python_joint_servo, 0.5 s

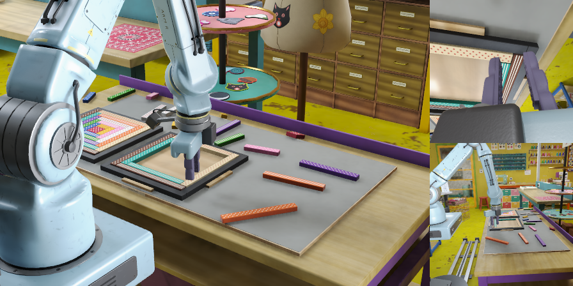R joints -10 39 -8 130 20 14 46, 448 26 780, 1 0 -100, -93 -37 -1, 24. Torso joints 476. Base. Camera -446 -706 1352, 73 55 -41, 60 -80 -1
arm.servo_j([-0.180, 0.677, -0.139, 2.261, 0.341, 0.250, 0.810])
arm.gripper.move(0.024)
torso.move(0.476)
base.move(0.000, 0.000, 0.000)

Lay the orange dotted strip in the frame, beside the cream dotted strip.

arm.servo_j([0.193, 0.693, -0.046, 2.224, 0.040, 0.260, 0.358])
